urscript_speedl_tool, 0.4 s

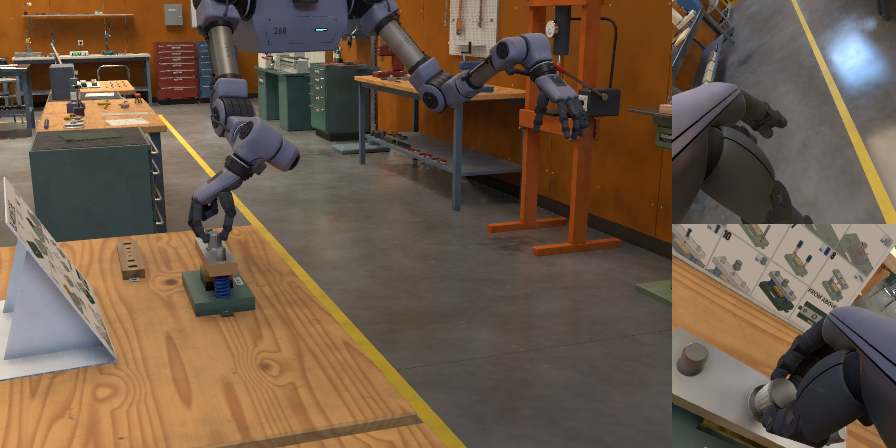R -260 437 1638, 1 100 -1, -97 1 -22, 22, tips 14 27 125, 22 64 126, 5 63 125, -12 42 56, -28 40 51. L 530 279 1995, 0 100 0, -49 0 87, 96, tips 15 12 123, 26 -105 124, 5 -106 125, -16 -106 122, -40 -102 103. Base. Camera 571, 0 25 97, 100 1 0

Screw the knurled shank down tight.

speedl(in_tool([-0.002, -0.001, -0.001, -0.02, 0.00, 1.48]), a=5) # right
rq_move(234) # right
set_thumb([-0.002, -0.018, 0.004]) # right
set_index([0.000, 0.011, 0.002]) # right
set_middle([0.000, 0.005, 0.001]) # right
set_ring([0.000, 0.003, -0.003]) # right
set_little([-0.001, 0.002, -0.002]) # right
speedl(in_tool([0.000, 0.000, 0.000, 0.00, 0.00, 0.00]), a=5) # left
rq_move(0) # left
set_thumb([0.000, 0.000, 0.000]) # left
set_index([0.000, 0.000, 0.000]) # left
set_middle([0.000, 0.000, 0.000]) # left
set_ring([0.000, 0.000, 0.000]) # left
set_little([0.000, 0.000, 0.000]) # left
set_base([0.000, 0.000, 0.000])
